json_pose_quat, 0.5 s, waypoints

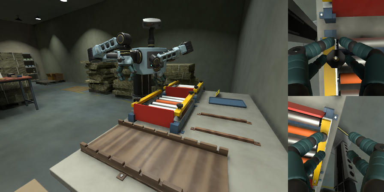R 332 -421 260, 0 0 -100, -78 -63 0, 39, tips 19 -28 131, 19 28 131, -19 28 131, -19 -28 131. L 221 -38 172, -18 47 -86, 93 37 0, 5, tips 19 12 128, 19 -9 127, -19 -22 130, -19 22 130. Base. Camera 1033 -791 379, -78 55 -28, 58 81 -3
{"right": {"position": [0.332, -0.421, 0.260], "rotation": [0.001, -0.903, 0.429, -0.001], "gripper": 0.039, "thumb": [0.019, -0.028, 0.131], "index": [0.019, 0.028, 0.131], "middle": [-0.019, 0.028, 0.131], "ring": [-0.019, -0.028, 0.131]}, "left": {"position": [0.221, -0.038, 0.172], "rotation": [0.215, -0.542, -0.799, -0.148], "gripper": 0.005, "thumb": [0.019, 0.012, 0.128], "index": [0.019, -0.009, 0.127], "middle": [-0.019, -0.022, 0.130], "ring": [-0.019, 0.022, 0.130]}, "base": [0.000, 0.000, 0.000]}

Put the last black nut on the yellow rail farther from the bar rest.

{"right": {"position": [0.332, -0.420, 0.260]}, "left": {"position": [0.208, -0.055, 0.157], "rotation": [0.212, -0.545, -0.798, -0.143], "thumb": [0.019, 0.013, 0.128], "index": [0.019, -0.009, 0.126], "middle": [-0.019, -0.009, 0.127], "ring": [-0.019, 0.010, 0.126]}}
